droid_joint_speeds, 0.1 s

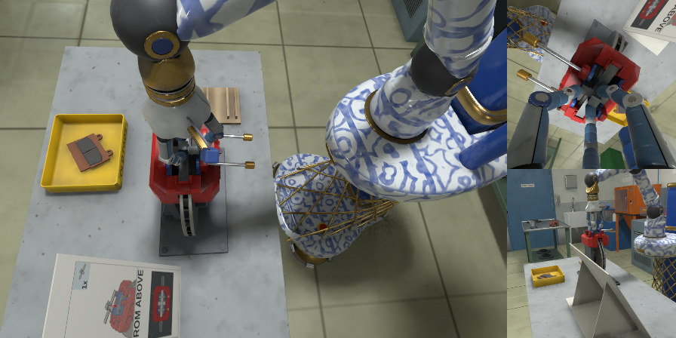R joints -4 29 -1 81 1 71 15, 564 33 289, -3 0 -100, 98 -21 -3, 27, tips 0 -26 147, 17 9 148, -18 8 148. Torso joints 541. Base. Camera 570 286 754, -21 -36 -91, -95 28 11

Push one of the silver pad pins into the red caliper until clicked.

[0.00, -0.03, 0.00, -0.07, 0.00, 0.11, 0.00, 0.79, 0.000, 0.011, 0.000, 0.000, 0.000, 0.000, 0.011, -0.005, 0.000, 0.000, 0.000, 0.000, 0.00]
